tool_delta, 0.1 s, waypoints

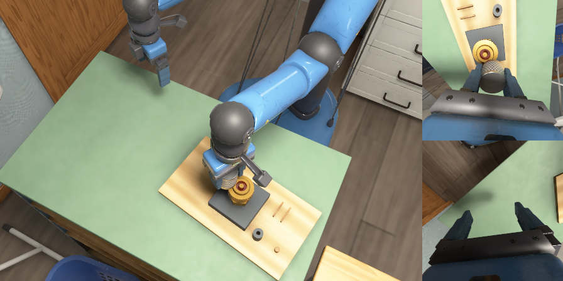R -155 836 670, 0 100 0, 59 0 -81, 94. L 32 809 351, 0 100 0, -84 -1 -53, 46. Camera 957, 0 88 48, 100 0 0

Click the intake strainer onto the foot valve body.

R501500500 L524480502501500502490
